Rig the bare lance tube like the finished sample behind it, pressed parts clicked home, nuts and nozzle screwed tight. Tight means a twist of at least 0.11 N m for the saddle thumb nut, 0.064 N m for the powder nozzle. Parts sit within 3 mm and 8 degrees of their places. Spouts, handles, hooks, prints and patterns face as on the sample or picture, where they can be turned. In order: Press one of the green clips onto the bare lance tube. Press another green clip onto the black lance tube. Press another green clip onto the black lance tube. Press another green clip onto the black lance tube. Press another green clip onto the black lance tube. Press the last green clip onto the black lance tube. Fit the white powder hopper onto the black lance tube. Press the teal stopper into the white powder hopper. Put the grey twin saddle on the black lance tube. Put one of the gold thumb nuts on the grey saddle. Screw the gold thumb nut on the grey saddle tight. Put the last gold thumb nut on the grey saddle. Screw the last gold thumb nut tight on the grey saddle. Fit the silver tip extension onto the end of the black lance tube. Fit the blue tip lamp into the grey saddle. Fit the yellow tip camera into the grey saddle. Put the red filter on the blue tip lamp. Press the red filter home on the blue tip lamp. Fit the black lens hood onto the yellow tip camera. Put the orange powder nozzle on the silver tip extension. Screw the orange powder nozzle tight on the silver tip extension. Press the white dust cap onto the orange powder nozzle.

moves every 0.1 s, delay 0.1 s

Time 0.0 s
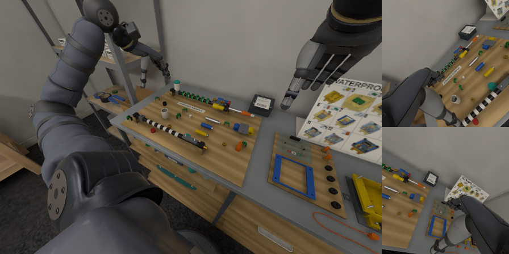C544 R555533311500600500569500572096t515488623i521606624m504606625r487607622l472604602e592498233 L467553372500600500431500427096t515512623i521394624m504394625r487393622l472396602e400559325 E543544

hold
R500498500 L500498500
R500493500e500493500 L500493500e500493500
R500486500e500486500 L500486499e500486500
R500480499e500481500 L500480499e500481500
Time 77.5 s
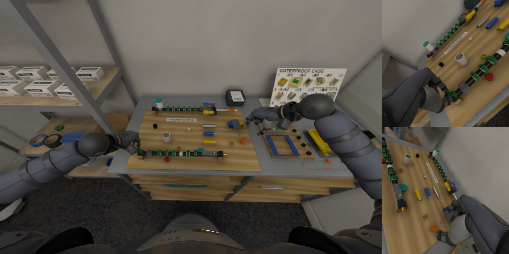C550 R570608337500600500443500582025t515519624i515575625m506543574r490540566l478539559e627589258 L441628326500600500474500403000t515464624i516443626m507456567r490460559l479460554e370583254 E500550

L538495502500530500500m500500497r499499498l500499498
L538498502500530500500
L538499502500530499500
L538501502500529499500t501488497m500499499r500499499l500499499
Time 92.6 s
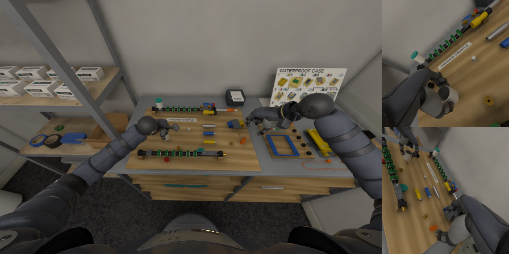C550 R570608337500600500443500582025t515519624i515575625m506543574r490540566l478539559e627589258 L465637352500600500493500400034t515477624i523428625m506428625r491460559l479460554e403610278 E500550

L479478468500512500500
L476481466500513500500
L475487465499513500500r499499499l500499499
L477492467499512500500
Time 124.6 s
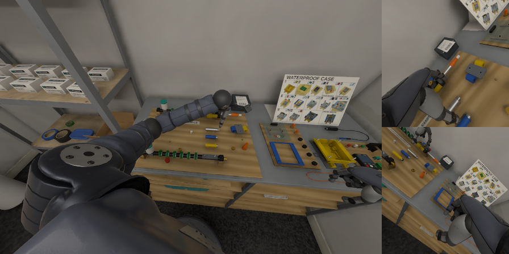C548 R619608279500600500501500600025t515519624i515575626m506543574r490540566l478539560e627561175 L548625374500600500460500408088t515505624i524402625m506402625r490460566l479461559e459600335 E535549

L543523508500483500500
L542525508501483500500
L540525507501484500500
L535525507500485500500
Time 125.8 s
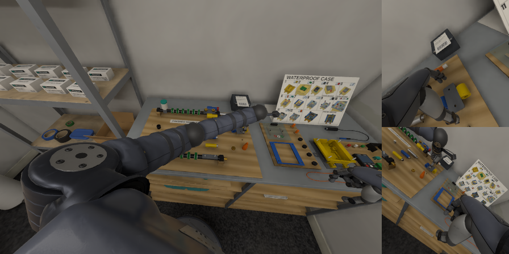C548 R619608279500600500501500600025t515519624i515575626m506543574r490540566l478539560e627561176 L577643379500600500500500400088t515505624i524402625m506402625r490460566l479461559e502594323 E535549

L499512500
L500514500
L500512500
L500508500
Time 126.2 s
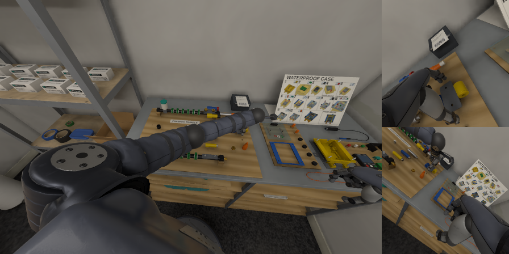C548 R619608279500600500501500600025t515519624i515575626m506543574r490540566l478539560e627561176 L577648379500600500500500400088t515505624i524402625m506402625r490460566l479461559e502595322 E535549

L500505500
hold
hold
hold
Lt500492500i500509500m500508500
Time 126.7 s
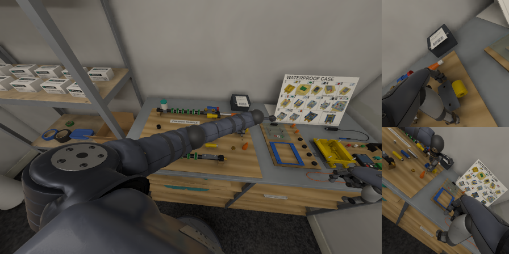C548 R619608279500600500501500600025t515519624i515575626m506543574r490540566l478539560e627561176 L577649379500600500500500400088t515505624i524402625m506402625r490460566l479461559e503595321 E535549

L499500500t500488500i500513500m500512500
Li500512500m500512500
Lt500497500i500505500m500505500
L500500500t500497500i500502500m500500499
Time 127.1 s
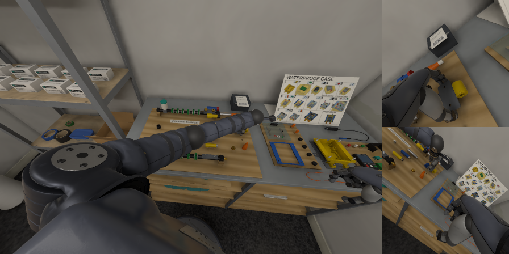C548 R619608279500600500501500600025t515519624i515575626m506543574r490540566l478539560e627561176 L577650379500600500500500400071t515498624i524412625m506412626r490460566l479461559e502595321 E535549

Lt500489500i499504500m500503499r500499498l500500499
Lt500481500i499507500m500506499r500500497l500500497
Lt501481500i499509501m500508500
Lt501481499i500511500m500510499r500500497
Lr500500497l501499498
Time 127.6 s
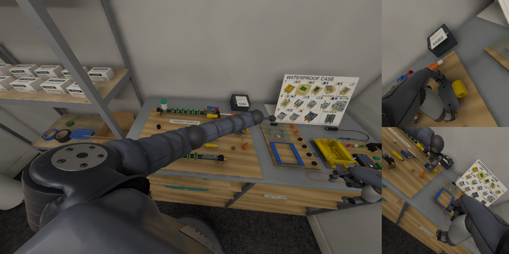C548 R619608279500600500501500600025t515519624i515575626m506543574r490540566l478539560e627561176 L577650379500600500500500400069t515495624i524411625m506411625r490460563l479460557e502595321 E535549

Ll501499498
Lr500500497l501499498
Li499510500l500500498
hold
L500497500r499499498l500500498
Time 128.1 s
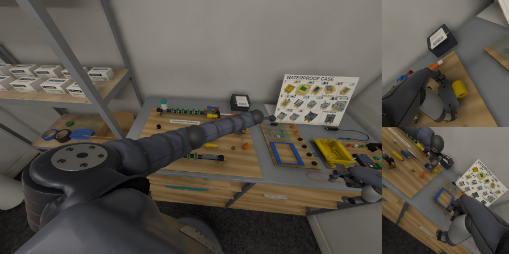C548 R619608279500600500501500600025t515519624i515575626m506543574r490540566l478539560e627561176 L577650379500600500500500400069t515496624i524412625m507412625r491460559l479460554e502595321 E535549

L500493500
L496486499
L490478498t502480500r500499499l500499499e485501511
L481472497
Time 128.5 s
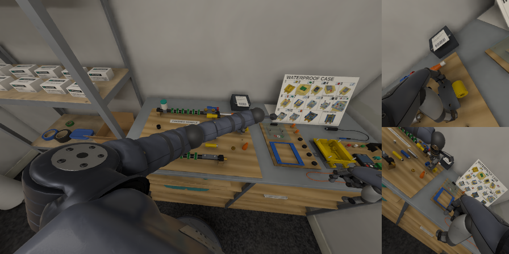C548 R619608279500600500501500600025t515519624i515575626m506543574r490540566l478539560e626561176 L576645378500600500501500400069t515496624i524412625m507412625r490459557l479459552e501595322 E535549

L470468496
L461471494r500499499
L458475494
L463482494
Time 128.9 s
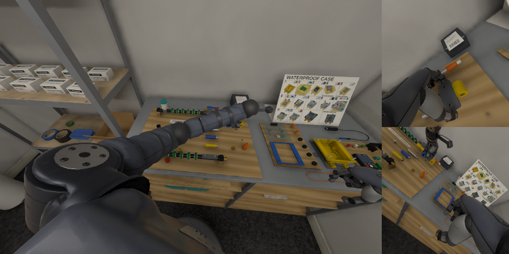C548 R619608279500600500501500600025t515519624i515575626m506543574r490540566l478539560e627561175 L560631376500600500500500400069t516496625i524412625m507412625r490458556l478458551e484600329 E535549

L473490496
L484496498
hold
hold
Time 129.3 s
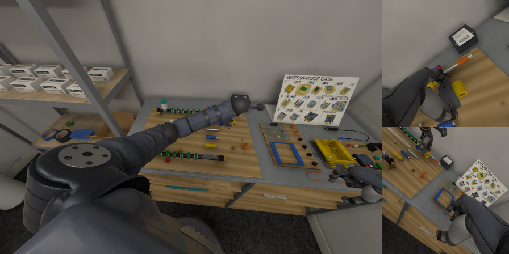C548 R619608279500600500501500600025t515519624i515575626m506543574r490540566l478539560e627561176 L552629375500600500500500400069t516496625i524412625m507412625r490458556l478458551e476602331 E535549

hold
hold
B500500503
B500500514
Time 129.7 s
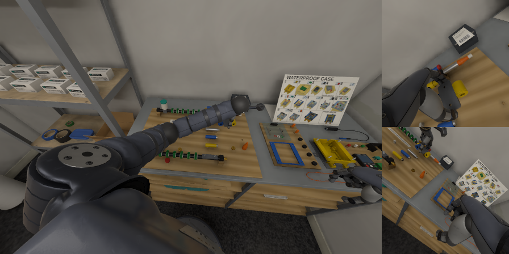C548 R619608279500600500501500600025t515519624i515575626m506543574r490540566l478539560e627561175 L552629375500600500500500400069t516496625i524412625m507412625r490458556l478458551e476602331 E535549

B500500529
R499500502 L498500501 B500500543
B500500555
L497500501 B500500564
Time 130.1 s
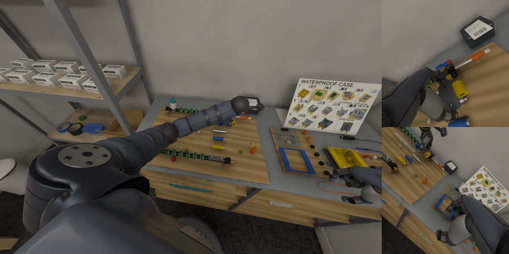C548 R619609279500600500501500600025t515519624i515575626m506543574r490540566l478539560e627561176 L552629375500600500501500400069t516496625i524412625m507412625r490458556l478458551e476602331 E535549

B500500570
R499499500 B500500572
B500500571
B500500567
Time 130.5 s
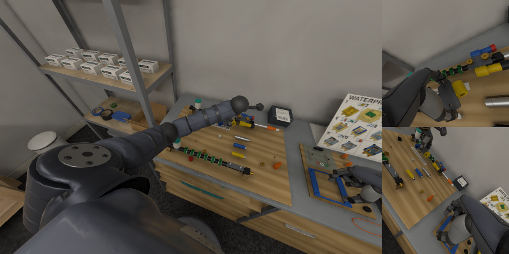C548 R619608280500600500501500600025t515519624i515575626m506543574r490540566l478539560e626561172 L552629375500600500500500400069t516496625i524412625m507412625r490458556l478458551e479602331 E535549

B500500561
B500500551
B500500539
L501499499 B500500524
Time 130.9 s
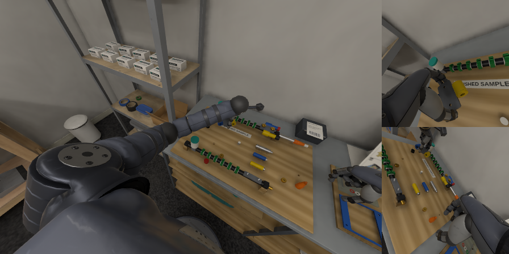C548 R619608279500600500501500600025t515519624i515575626m506543574r490540566l478539560e627561176 L552629375500600500500500400069t516496625i524412625m507412625r490458556l478458551e476602330 E535549

R501500498 B500500510
R501500497 L503499498
hold
hold
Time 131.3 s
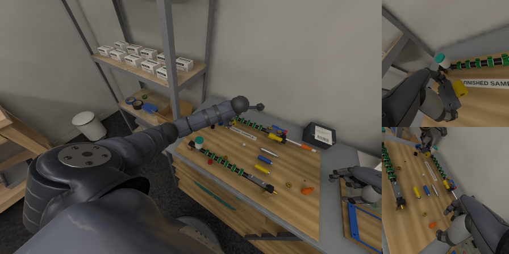C548 R619608279500600500501500600025t515519624i515575626m506543574r490540566l478539560e627561176 L553629375500600500500500400069t516496625i524412625m507412625r490458556l478458551e476602331 E535549

L499500501
hold
hold
hold
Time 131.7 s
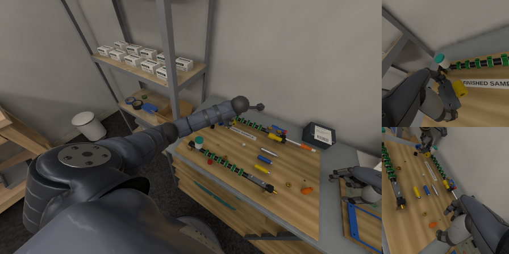C548 R619608279500600500501500600025t515519624i515575626m506543574r490540566l478539560e627561175 L553629375500600500500500400069t516496625i524412625m507412625r490458556l478458551e477602331 E535549

L501498495500504500500
L502497490500509500500
L504496482500516500500
L506495475500522500500
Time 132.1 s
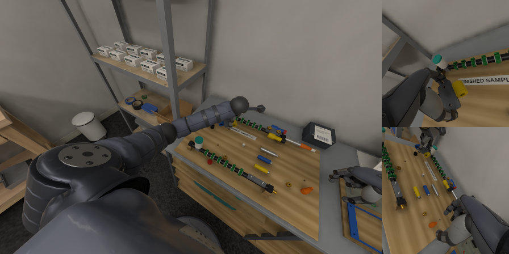C548 R619608279500600500501500600025t515519624i515575626m506543574r490540566l478539560e627561175 L553628372500600500491500400069t516496625i524412625m507412625r490458556l478458551e475602331 E535549

L508495470500526500500
L509497467500527500500
L509499466500527500500
L509499466499527500500
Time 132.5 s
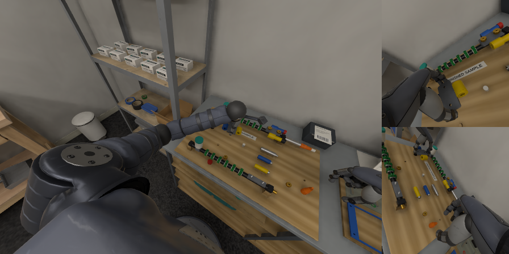C548 R619608279500600500501500600025t515519624i515575626m506543574r490540566l478539560e627561176 L557626357500600501450501414069t516496625i524412625m507412625r490458556l478458551e468604331 E535549

L509499465499528500500e490499502
L509500465500528500500e491498503
L509501465500527499500
L509502465499527500500
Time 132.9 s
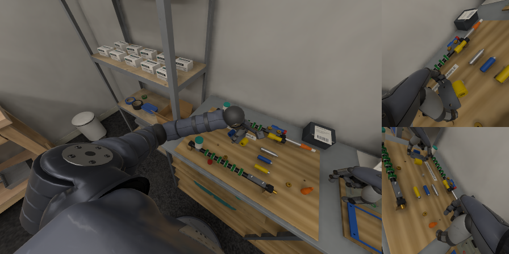C548 R619608279500600500501500600025t515519624i515575626m506543574r490540566l478539560e627561175 L561626344500600501422500438069t516496625i524412625m507412625r490458556l478458551e465604331 E535549

L509502465499527500500
L509502465499528500500
L509503465499528500500
L509504465500527499500
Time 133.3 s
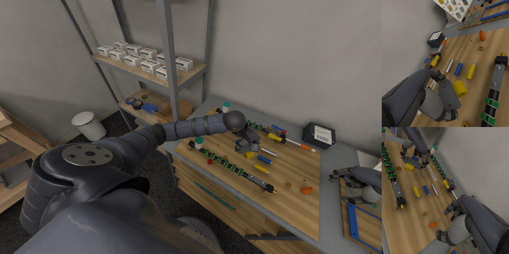C548 R619608279500600500501500600025t515519624i515575626m506543574r490540566l478539560e627561175 L565627328500600500403500475069t516496625i524412625m507412625r490458556l478458551e465604331 E535549

L509504465500527499500
L509504466499527500500
L510505467499527500500t500481499m499509500r500499499l500500499
L509507467500527500500
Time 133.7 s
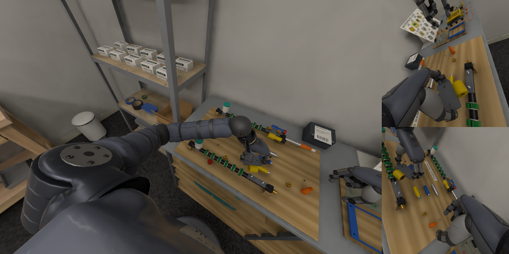C548 R619608279500600500501500600025t515519624i515575626m506543574r490540566l478539560e627561175 L569630311500600500402500520069t516496625i524412625m506412625r490458556l478458551e471603331 E535549

L508508469500527500500
L507508473500525500500
L505507480500518500500
L503505487500511500500
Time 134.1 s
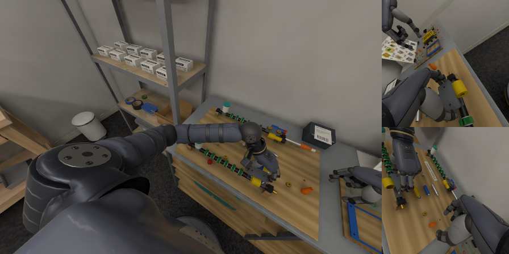C548 R619608279500600500501500600025t515519624i515575626m506543574r490540566l478539560e627561176 L572633300500600500414500551069t515496625i524412625m506412626r490457555l478458551e476603330 E535549

L501503494500506500500
hold
hold
hold
L500500500500500499500
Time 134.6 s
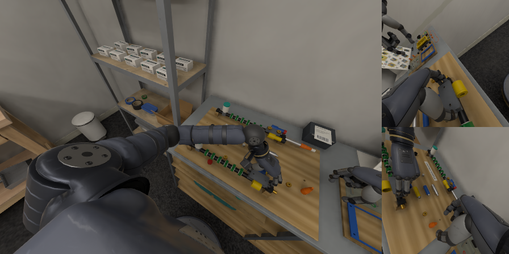C548 R619608279500600500501500600025t515519624i515575626m506543574r490540566l478539560e627561175 L573634298500600500418500558069t515496625i524412625m506412626r490457555l478458551e479603329 E535549

L500502499500500498500
L499506499
L499509499500499498500
L500511500
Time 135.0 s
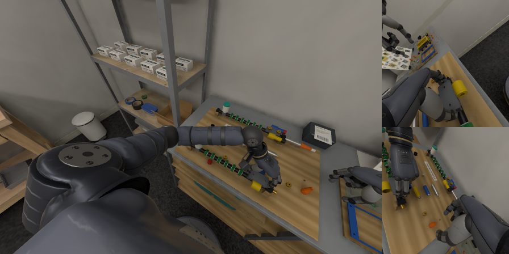C548 R619608279500600500501500600025t515519624i515575626m506543574r490540566l478539560e627561175 L572636298502600500418501557069t515496625i524412625m506412626r490457555l478458551e478604329 E535549

L500510500
L500508500
L500505500
L500503500501500500500
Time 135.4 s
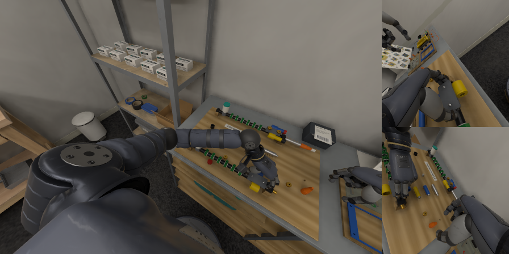C548 R619608279500600500501500600025t515519624i515575626m506543574r490540566l478539560e627561175 L573640298503600500418502557069t515496624i524412625m506412626r490457555l478458551e476606327 E535549

hold
hold
hold
L500501500t500490500i500505500m500504499
Lt499500500i500500501m500500501
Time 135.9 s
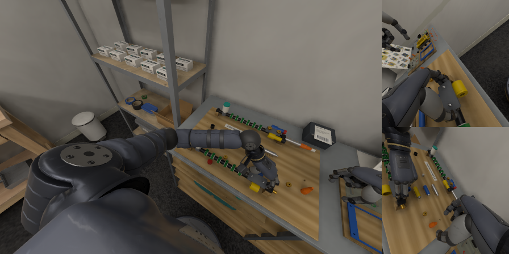C548 R619608279500600500501500600025t515519624i515575626m506543574r490540566l478539560e627561176 L573640298503600501418501557069t515496624i524412625m506412626r490457555l478458551e477606327 E535549

Lt500502500i500498500m500498500
L499499500t500503500i500497500m500497500
L499496500t500503500i500496499m500496499
L498490502t500503500i500496500m500496500
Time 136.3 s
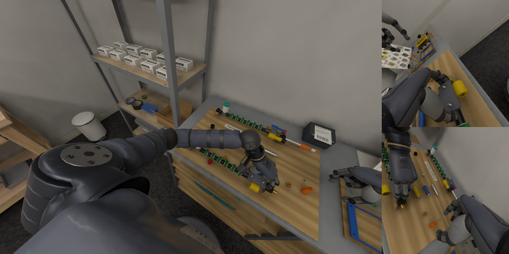C548 R619608279500600500501500600025t515519624i515575626m506543574r490540566l478539560e627561175 L573640298503600501418502557074t515499624i524410626m506410626r490457555l478458551e477606327 E535549

L492483507500497500500t500502500i500496500m500496500r500501502l500501501
L485478513500493500500i500498500m500498500r500501504l500501503
L476477521499490500500r500502507l501502506
L469478527499488501500t500499500r500500505l500500504
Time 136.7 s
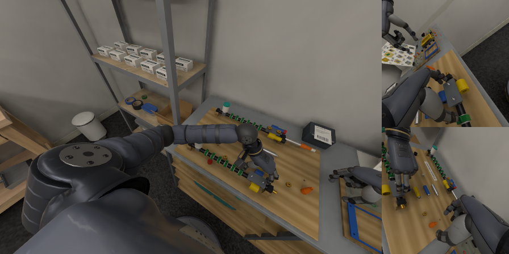C548 R619608279500600500501500600025t515519624i515575626m506543574r490540566l478539560e627561176 L566631303503600501413502549081t515502624i524406625m506406626r490458559l478460553e470603331 E535549

L465480530500487501500r500501502l500500502
L464482531500486500500r500500502l500500502
L464484531499486500500
L464484531499487501500
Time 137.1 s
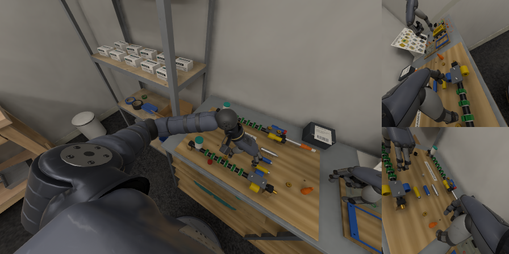C548 R619608279500600500501500600025t515519624i515575626m506543574r490540566l478539560e627561175 L551623317503600501405502530080t515501624i524406625m506406626r490459563l478460557e453599335 E535549

L464484532500487501500r500500502l500500502
L463485532500486501500
L463486532500487501500r500500502l501500501
L463487532500487501500r500501501l501500501
